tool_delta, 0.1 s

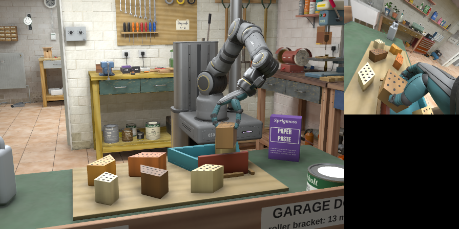R 161 269 1068, -7 96 -29, -95 2 31, 43, tips 13 11 104, 18 66 105, 3 67 105. Base. Camera 1286, 0 21 98, 100 1 0

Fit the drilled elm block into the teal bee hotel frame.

R496512498493500524486t502522496i499487498m500492498 B500500500
